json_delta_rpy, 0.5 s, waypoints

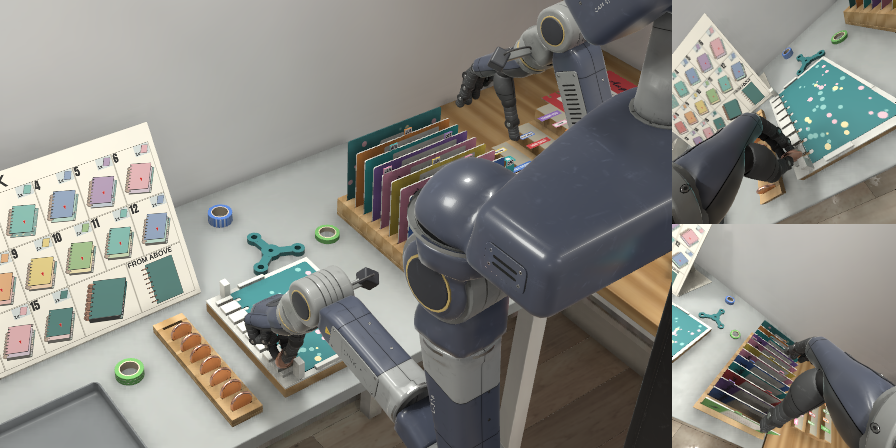R 481 -220 1127, 0 0 -100, 100 0 0, 96, tips 15 -12 123, 21 106 124, 4 106 125, -13 107 122, -28 104 102. L 446 190 868, 0 0 -100, -100 1 0, 0, tips 15 -39 124, 24 -54 125, 5 -55 125, -10 -42 56, -22 -42 51. Base. Camera -526 851 2049, 62 -48 -62, -59 -81 3

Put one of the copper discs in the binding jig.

{"right": {"position": {"x": 0.4, "y": -0.2, "z": -0.3}}, "left": {"position": {"x": 4.8, "y": 8.7, "z": -6.7}, "thumb": {"thumb_x": 2.0, "thumb_y": -14.2, "thumb_z": -5.1}, "index": {"index_x": -1.8, "index_y": 7.5, "index_z": -2.8}, "middle": {"middle_x": 0.3, "middle_y": 6.0, "middle_z": -3.0}, "ring": {"ring_x": -0.1, "ring_y": 0.2, "ring_z": 0.3}, "little": {"little_x": 0.4, "little_y": 0.4, "little_z": 0.2}}, "base": {"forward": 0.0, "left": 0.1, "turn_left": 0.0}}
